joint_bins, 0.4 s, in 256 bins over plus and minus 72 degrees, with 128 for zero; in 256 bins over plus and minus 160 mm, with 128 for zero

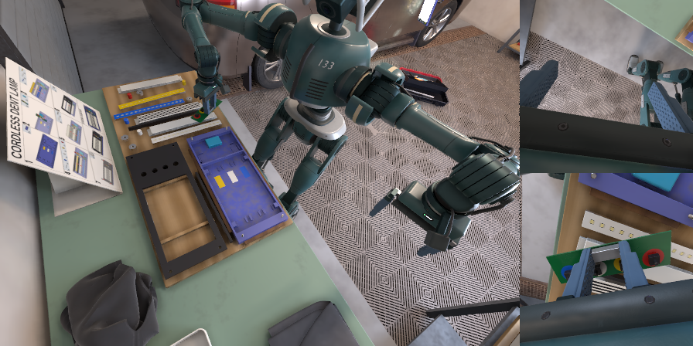R joints 89 67 -92 134 -92 89 -41, 325 -239 928, -1 -1 -100, 95 31 -1, 31. L joints 134 85 -108 100 99 -115 16, 352 479 1100, 0 0 -100, 0 -100 0, 110. Torso joints 374. Base. Camera 748 365 1564, -47 -34 -82, -71 69 12

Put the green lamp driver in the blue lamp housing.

127 93 129 110 128 128 174 0 128 128 128 128 128 128 128 255 128 128 128 128
